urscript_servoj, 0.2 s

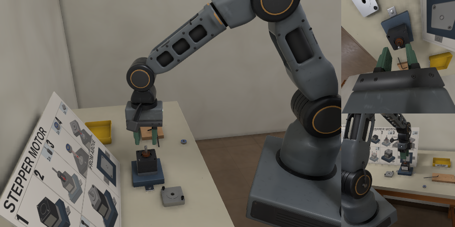R joints -21 25 104 0 52 -94, 479 164 134, 0 0 -100, 91 42 0, 36. Torso joints 519. Base. Camera 138 733 560, 37 -80 -47, -91 -42 -1
servoj([-0.3712, 0.4309, 1.8094, 0.0080, 0.9040, -1.6416])
rq_move(158)
set_torso([0.519])
set_base([0.000, 0.000, 0.0000])

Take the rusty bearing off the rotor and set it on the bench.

servoj([-0.3692, 0.4522, 1.8060, -0.0028, 0.8841, -1.6294])
set_base([0.000, 0.000, 0.0003])
